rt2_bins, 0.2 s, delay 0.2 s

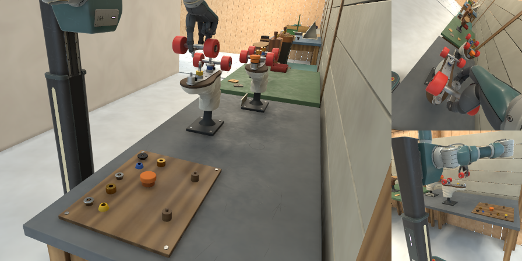R 489 -57 1079, 1 0 -100, 14 99 0, 55, tips 15 11 125, 24 81 126, 6 81 125, -10 43 56, -22 42 51. Base. Camera 814 -921 1199, -32 86 -40, 93 36 5

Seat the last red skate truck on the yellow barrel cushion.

0 127 132 119 128 128 130 148 128 128 128 128 128 128 128 128 128 128 128 128 128 128 128 128 128 128
